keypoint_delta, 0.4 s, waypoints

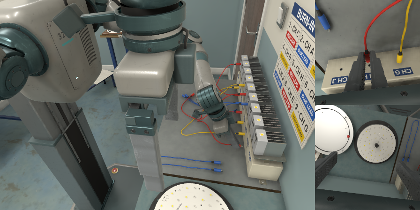R -12 247 213, 0 100 0, 21 0 98, 128. L 258 668 546, 46 88 -11, 24 0 97, 11. Base. Camera 720, -6 62 78, 100 9 0

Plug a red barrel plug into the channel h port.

R499499501501501500500501500 L504502499498500490504500511 B500500500
